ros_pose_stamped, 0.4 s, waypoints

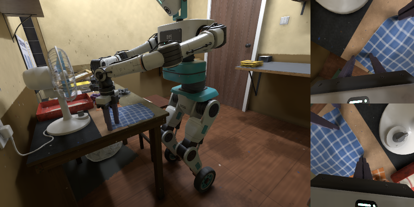R 545 -109 785, 0 -1 -100, 71 -71 0, 2. L 565 68 763, 0 0 -100, -74 -67 0, 56. Base. Camera 714 744 1134, -47 -79 -38, -84 53 -6
right_pose: {position: {x: 0.5453, y: -0.1092, z: 0.7845}, orientation: {x: 0.924, y: 0.383, z: -0.003, w: 0.002}}
right_gripper: {position: 0.0025}
left_pose: {position: {x: 0.5646, y: 0.0682, z: 0.7633}, orientation: {x: -0.914, y: 0.406, z: 0.001, w: 0.001}}
left_gripper: {position: 0.0564}
base: {forward: 0.0000, left: 0.0000, turn_left: 0.000}

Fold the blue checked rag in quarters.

right_pose: {position: {x: 0.5588, y: -0.1008, z: 0.7830}, orientation: {x: 0.924, y: 0.383, z: -0.001, w: -0.001}}
right_gripper: {position: 0.0032}
left_pose: {position: {x: 0.5645, y: 0.0683, z: 0.7594}, orientation: {x: -0.916, y: 0.402, z: -0.001, w: 0.001}}
base: {forward: -0.0005, left: 0.0000, turn_left: 0.000}
